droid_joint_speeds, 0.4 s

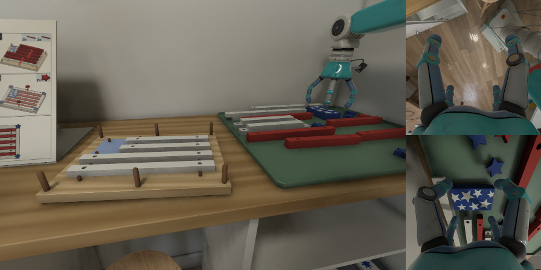R joints 41 87 -49 46 99 -82 -138, 368 -756 54, 1 -1 -100, -29 96 -1, 94, tips 0 -54 123, 54 0 123, 0 53 123, -54 0 123. L joints 73 69 -42 130 -73 106 -11, 332 248 203, 0 0 -100, 0 -100 0, 126, tips 0 73 123, 73 0 123, 0 -73 123, -73 0 123. Torso joints 434. Base. Head -38 24. Camera 149 -57 201, 72 -56 -41, -62 -79 0

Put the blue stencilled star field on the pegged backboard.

[-0.06, -0.09, 0.00, -0.01, -0.02, 0.10, 0.03, 0.25, 0.000, 0.000, 0.000, 0.000, 0.000, 0.000, 0.000, 0.000, 0.000, 0.000, 0.000, 0.000, 0.00, 0.00, 0.00, 0.00, 0.00, 0.00, 0.00, 0.00, 0.000, 0.000, 0.000, 0.000, 0.000, 0.000, 0.000, 0.000, 0.000, 0.000, 0.000, 0.000, 0.000, 0.000, 0.000, 0.000, 0.00, 0.00]
